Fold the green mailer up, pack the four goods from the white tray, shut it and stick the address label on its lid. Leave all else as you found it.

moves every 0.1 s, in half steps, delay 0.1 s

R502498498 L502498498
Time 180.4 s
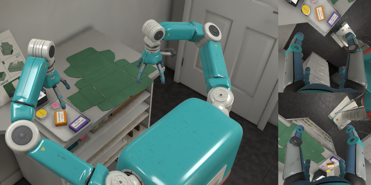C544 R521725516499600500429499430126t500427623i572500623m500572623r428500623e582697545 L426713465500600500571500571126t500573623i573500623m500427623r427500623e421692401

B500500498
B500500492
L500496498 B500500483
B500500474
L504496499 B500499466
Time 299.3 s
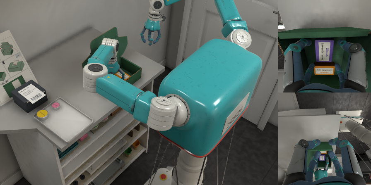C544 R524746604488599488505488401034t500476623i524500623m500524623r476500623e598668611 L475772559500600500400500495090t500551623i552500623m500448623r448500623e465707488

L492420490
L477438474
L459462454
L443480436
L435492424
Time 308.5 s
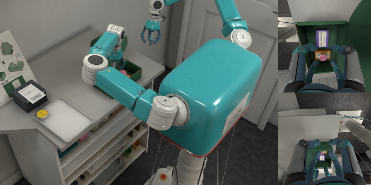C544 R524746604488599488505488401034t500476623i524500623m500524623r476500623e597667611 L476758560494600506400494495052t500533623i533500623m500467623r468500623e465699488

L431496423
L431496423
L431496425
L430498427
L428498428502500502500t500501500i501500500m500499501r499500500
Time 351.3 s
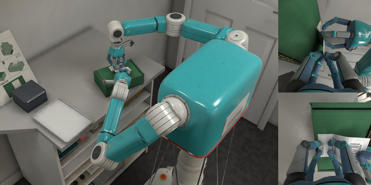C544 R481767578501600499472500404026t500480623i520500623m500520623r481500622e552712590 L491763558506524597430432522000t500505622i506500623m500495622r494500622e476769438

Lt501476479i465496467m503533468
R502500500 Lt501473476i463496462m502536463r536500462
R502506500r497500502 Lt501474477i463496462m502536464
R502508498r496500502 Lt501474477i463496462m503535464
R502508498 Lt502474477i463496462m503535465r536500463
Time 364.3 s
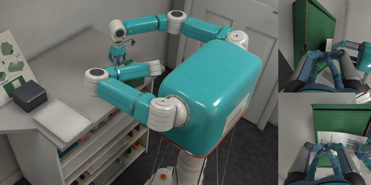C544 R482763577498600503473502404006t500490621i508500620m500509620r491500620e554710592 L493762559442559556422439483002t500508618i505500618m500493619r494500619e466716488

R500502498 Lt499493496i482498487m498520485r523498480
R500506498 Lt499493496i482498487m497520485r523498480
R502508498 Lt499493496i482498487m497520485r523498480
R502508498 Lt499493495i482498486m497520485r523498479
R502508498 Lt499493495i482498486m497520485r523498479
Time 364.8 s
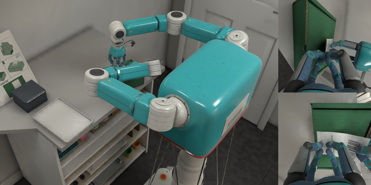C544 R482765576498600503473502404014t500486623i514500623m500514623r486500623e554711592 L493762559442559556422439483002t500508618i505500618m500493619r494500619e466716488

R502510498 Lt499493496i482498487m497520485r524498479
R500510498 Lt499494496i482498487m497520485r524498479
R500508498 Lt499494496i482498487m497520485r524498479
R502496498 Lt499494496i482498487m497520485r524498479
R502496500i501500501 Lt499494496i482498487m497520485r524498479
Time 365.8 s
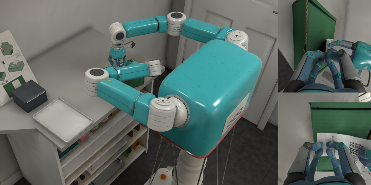C544 R482767576498600503473502404014t500486623i514500623m500514623r486500623e554712592 L493762559442559556422439483001t500508618i505500618m500493619r494500619e466716488

R500512498
hold
Lt500489492i478500482m500523481r523500481
Ri500500501m500501501 Li479500482m500522482r522500482
Rt500499501r500500501 Lt500492494i481500485m500520485r520500485
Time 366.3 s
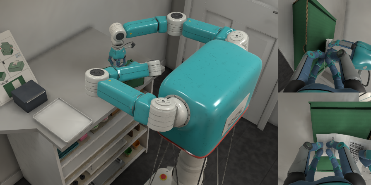C544 R482767576497600504473503404014t500486623i514500623m500514623r486500623e554712592 L493762559442559556422439483001t500508618i505500618m500493619r494500619e466716488

Rm500502501 Lt500491493i480500484m500521483r521500483
Lt500494497i486500490m500515490r515500490
L500494500t500502502i499500499m500503499r502500499
Lt500507505i509500504m500493504r492500504
L500494500t500508505i511500505m500491504r490500505
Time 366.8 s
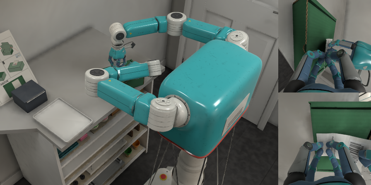C544 R482767576497600504473503404014t500486623i514500623m500514623r486500623e554712592 L493762559442559556422439483003t500509619i506500619m500492619r493500619e466716488

L500494502t500508504i512500505r489500504
Rm500502501 L498494500t500503502i512500505r495500502
Rt500498501 L499494496i510500504
R502512500 L502494490t500499500i508500503r501500500
Ri501500501r499500501 L505494489
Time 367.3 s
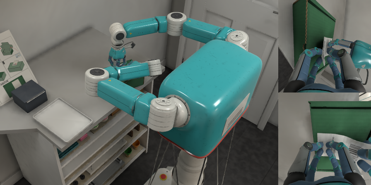C544 R482767576497600503472502404014t500487623i513500623m500514623r486500623e553712591 L493761558442559556422439483019t500517624i517500624m500484623r483500623e466716488

L507496487
Ri502500501r498500501 L507494485i502500500
Rt500497501m500502501 L508492483i501500499
L510492484i499500498
Rr497500501 L512494484i498500498
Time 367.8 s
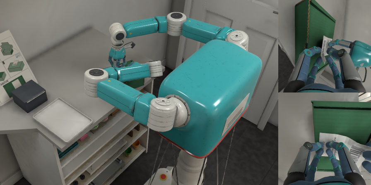C544 R482767576497600503473502404014t500487623i513500623m500514623r487500623e554712592 L494761556442558557423439483019t500516624i520500626m500484623r484500623e466716488

Li497500498
Rt500497501 Li497500499
Ri503500501r496500501
Rt500496502i503500502m500502502 Li498500500
hold
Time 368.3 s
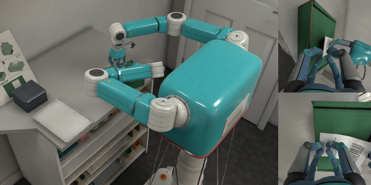C544 R482767576497600503473502404015t500486623i513500623m500514623r486500623e553712591 L495760554442559556422439483018t500516624i517500623m500484623r484500623e466716488

hold
Ri504500502
Rr498500501 L498496502
hold
hold
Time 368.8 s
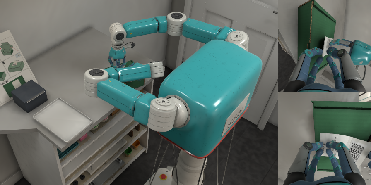C544 R482767576497600503473502404015t500486623i513500623m500514623r485500623e554712592 L495760554442559556422439483018t500516624i516500623m500484623r484500623e466716488

Rr499500501 L500498502
Ri505500502
L500498498
Rm500503501 L503498495
Rr499500501 L504496493
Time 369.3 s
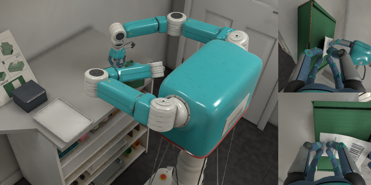C544 R482767576497600503473502404015t500486623i513500623m500514623r485500623e554712592 L495760554442559556422439483018t500516624i516500623m500484623r484500623e466716488

Ri505500502r500500501 L504496493
L504496493
L504498493
Ri505500502 L503498495
hold
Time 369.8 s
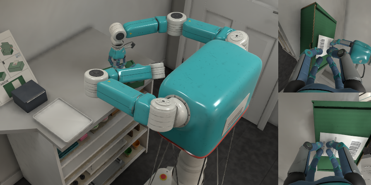C544 R482767576497600503473502404016t500486623i514500623m500514623r485500623e554712592 L497760552442559556422439483018t500516624i516500623m500484623r484500623e465716488

hold
hold
L483480486
R503510503i505500502 L461464471498502498500t500504500i504500500m500496500r496500500
R503502503 L442460464492506490500e448456429
R503490503 L432464466484510480500
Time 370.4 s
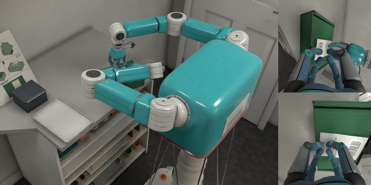C544 R482767576497600503473502404016t500486623i514500623m500515623r486500623e553712591 L493756549442559556422440484020t500517624i516500623m500484623r484500623e462714483

R504478501 L419464467478514472500t500507499i508500500m500492500r492500500
R504472493t500497500i504500500m500503500r497500500 L411464466473516467500t500503499i504500500m500496500r496500500
R509480479t500498499i501500499m500502499r497500499 L407464467473518465500t500510500i511500500m500489500r489500500
R515490471t500499499i500500498 L407464469473520463500t500503500i504500500m500496500r496500500
R516494465t500496499i503500499m500505499r494500499 L405464468472520463500t500511500i511500500m500489500r489500500
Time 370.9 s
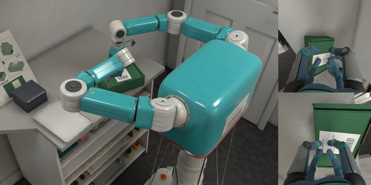C544 R483763574498600503473503404023t500481624i519500624m500518624r484500624e554710592 L471748539468582547408461505035t500524623i524500623m500476623r476500623e449701453

R517496461502500498500t500498499i502500499m500503500r496500500 L405464468472518463500t500503500i503500500m500497500r496500500
R518496459t500493500i508500500m500508500r491500500 L407466469471520465500t500511500i511500500m500489500r489500500
R517498463i506500500 L414468470475520468500t500513500i514500500m500487500r486500500
R512506474r495500500 L451480481484512478500
R510512482 L485492493m500492500
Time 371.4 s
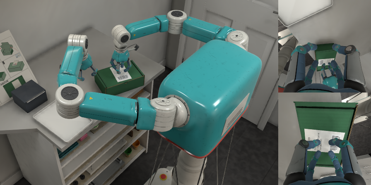C544 R487763564498600505473504404036t500475623i524500623m500524623r476500623e554710592 L446740530506596527404499527061t500538623i537500624m500463623r463500623e448697444

R507508489
Li501500500
hold
hold
hold
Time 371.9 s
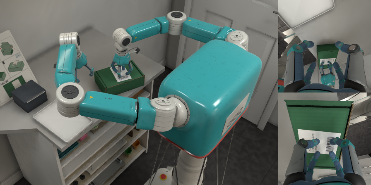C544 R488765562498600504473504404039t500474624i526500623m500527623r474500623e554711592 L444739529510596524404503529076t500545623i545500623m500456623r455500623e448697445

L502496498
L505496497
hold
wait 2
R502500498
R502504498
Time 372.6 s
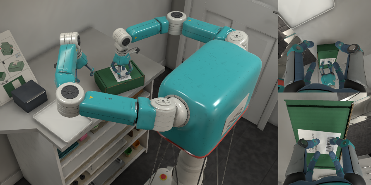C544 R488765562498600504473504404040t500474624i526500623m500527623r474500623e554711592 L444739529510597524404503529076t500545623i545500623m500456623r455500623e448697445

R502508500
R500510498
R500508498
R500508498
R502508498
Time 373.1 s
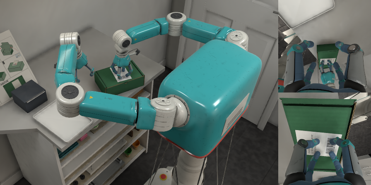C544 R488767562498600504473504404040t500474624i526500623m500527623r474500623e554713592 L444739529510597524404503529076t500545623i545500623m500456623r455500623e448697445

R502496498
hold
hold
hold
hold
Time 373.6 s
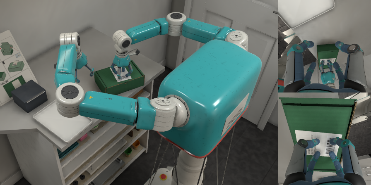C544 R488767562498600504473504404039t500474623i526500623m500526623r474500623e554713592 L444739529510597524404503529076t500545623i545500623m500456623r455500623e448697445

R500498500
hold
R502506498
R502514498
hold
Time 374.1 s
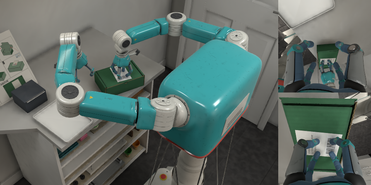C544 R488767562498600504473504404039t500474623i526500623m500526623r474500623e554713592 L444739529510597524404503529076t500545623i545500623m500456623r455500623e448697445

R502514498
hold
Rm500501501
Rt500499500i501500501
R502510498
R502506498
R502504500
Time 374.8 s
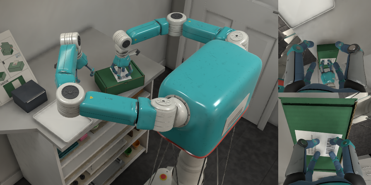C544 R488767562498600504473503404040t500473623i526500623m500526623r474500623e554713592 L444739529510597524404503529076t500545623i545500623m500456623r455500623e448697445

R502500500m500501502r499500501
R502498502
R499500504
R499500506m500502501
R498500508r501500500
R496500509
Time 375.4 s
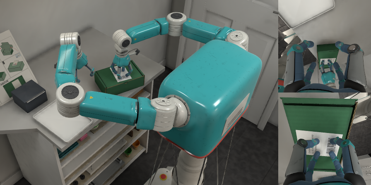C544 R488767563498600504473503404041t500473623i527500624m500527624r473500624e554713592 L444739529510597524404503529076t500545623i545500623m500456623r455500623e448697445

R496500507r501500499
R499500504
Rm500499500
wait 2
R502502502
Rm500499499
R501504504
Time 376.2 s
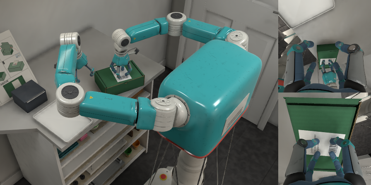C544 R487767564498600504473503404041t500473623i527500624m500528624r474500623e554713592 L444739529510597524404503529076t500545623i545500623m500456623r455500623e448697445

R497504512500502500500
R494502519i499500500
R493502521500500500500
R494502519
R494502519500500500500
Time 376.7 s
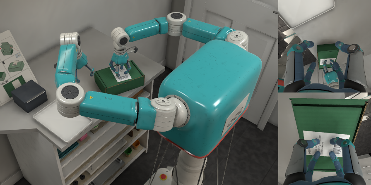C544 R486767567498600503472502404040t500473623i527500623m500527623r474500623e554713592 L444739529510597524404503529076t500545623i545500623m500456623r455500623e448697445

R493502521
R493502521500500500500r499500501
R494504517
Rr498500501
R499504504500500500500
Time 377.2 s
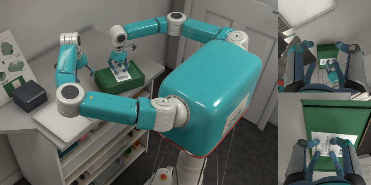C544 R484767571499600503472502404039t500474623i527500623m500527623r475500623e553712591 L444739529510597524404503529076t500545623i545500623m500456623r455500623e448697445

Rr497500501
Rm500500501r496500501
hold
hold
R502484502r496500501 Lt500505500i505500500m500495500r495500500
R505464503t500494500i504500500m500505500r492500501 Lt500504500i504500500r496500500
